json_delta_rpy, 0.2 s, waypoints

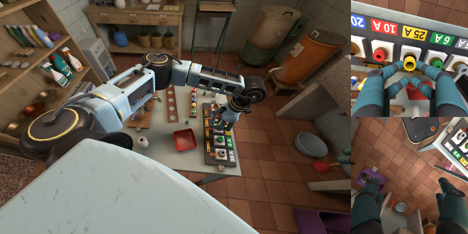R 388 -322 254, 0 0 -100, 38 93 0, 112, tips 19 -66 131, 19 66 131, -19 66 131, -19 -66 131. L 443 33 66, -13 16 -98, -76 -65 0, 18, tips 19 17 131, 19 -17 131, -19 -9 128, -19 10 128. Base. Head 35 57. Camera 111 38 546, 44 31 -84, 57 -82 0

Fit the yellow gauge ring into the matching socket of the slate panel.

{"left": {"position": {"x": 0.8, "y": -0.6, "z": -4.5}, "rotation": {"roll": 0.0, "pitch": -0.1, "yaw": 0.0}, "grip": 0.03, "thumb": {"thumb_x": 0.0, "thumb_y": -5.7, "thumb_z": -1.8}, "index": {"index_x": 0.0, "index_y": 9.5, "index_z": -3.0}, "middle": {"middle_x": 0.0, "middle_y": 0.2, "middle_z": 0.0}, "ring": {"ring_x": 0.0, "ring_y": -0.3, "ring_z": -0.1}}, "base": {"forward": -0.2, "left": 0.1, "turn_left": 0.0}}
